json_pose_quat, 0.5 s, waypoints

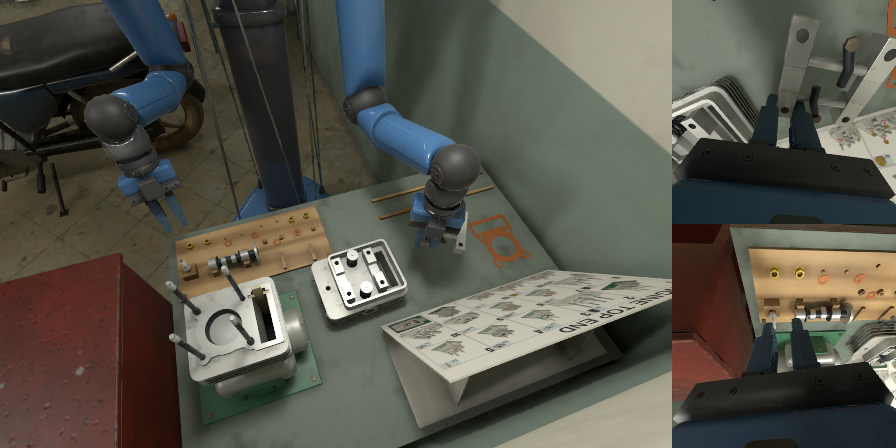R 367 -197 118, 39 16 -91, -38 92 0, 21. L 466 322 82, 2 1 -100, 38 93 2, 19. Base. Camera 803 72 714, -54 9 -84, 15 99 1
{"right": {"position": [0.367, -0.197, 0.118], "rotation": [0.210, -0.191, 0.958, 0.044], "gripper": 0.021}, "left": {"position": [0.466, 0.322, 0.082], "rotation": [0.009, 0.193, 0.981, 0.008], "gripper": 0.019}, "base": [0.000, 0.000, 0.000]}

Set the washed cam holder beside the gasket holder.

{"left": {"position": [0.343, 0.429, 0.065], "rotation": [0.059, -0.027, 0.998, -0.008], "gripper": 0.000}}
